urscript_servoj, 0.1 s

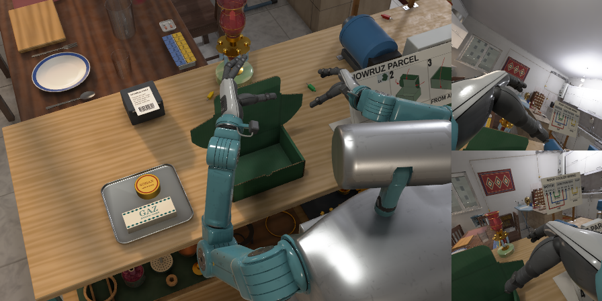R joints 60 47 -53 128 17 -78 123, 557 -158 293, 58 57 -58, 75 -66 10, 96, tips 15 -12 123, 21 106 124, 4 106 125. L joints 40 9 -12 129 32 -59 68, 509 56 461, 36 -92 -12, -86 -28 -43, 96, tips 15 12 123, 21 -106 124, 4 -106 125. Torso joints 346. Base. Camera -350 465 1367, 59 -22 -78, -39 -92 -4
servoj([1.0509, 0.8239, -0.9328, 2.2258, 0.3025, -1.3672, 2.1473]) # right
rq_move(0) # right
set_thumb([0.015, -0.012, 0.123]) # right
set_index([0.021, 0.106, 0.124]) # right
set_middle([0.004, 0.106, 0.125]) # right
servoj([0.7040, 0.1486, -0.2024, 2.2539, 0.5506, -1.0252, 1.1807]) # left
rq_move(0) # left
set_thumb([0.015, 0.012, 0.123]) # left
set_index([0.021, -0.106, 0.124]) # left
set_middle([0.004, -0.106, 0.125]) # left
set_torso([0.346])
set_base([0.000, 0.000, 0.0000])

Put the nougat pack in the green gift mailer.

servoj([1.0735, 0.7920, -0.9579, 2.2216, 0.3669, -1.4369, 2.1881]) # right
servoj([0.7039, 0.1491, -0.2022, 2.2540, 0.5515, -1.0253, 1.1807]) # left
